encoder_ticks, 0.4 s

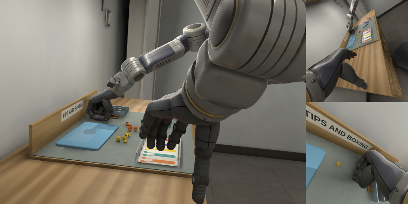R joints 33 87 -116 70 53 -46 76, 653 -229 7, 4 -1 -100, 97 -25 4, 0, tips 17 35 106, 19 57 108, 6 43 70, -10 41 62, -21 39 57. L joints 16 107 113 91 -96 -115 -164, 349 393 145, 8 -18 -98, -40 89 -20, 96, tips 15 12 123, 21 -106 124, 4 -106 125, -13 -107 122, -28 -104 102. Torso joints 508. Base. Camera 358 780 313, 10 -97 -21, -99 -11 8
2426,3035,733,2842,2656,1527,2911,0,17,35,106,19,57,108,6,43,70,-10,41,62,-21,39,57,2225,3267,3331,3078,960,737,176,96,15,12,123,21,-106,124,4,-106,125,-13,-107,122,-28,-104,102,508,0,0,2048

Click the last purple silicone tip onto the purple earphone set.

2427,3055,731,2852,2674,1523,2909,0,17,35,105,18,56,107,6,43,70,-10,41,63,-21,39,57,2225,3266,3332,3078,961,738,176,96,15,12,123,21,-106,124,4,-106,125,-13,-107,122,-28,-104,102,509,0,0,2048
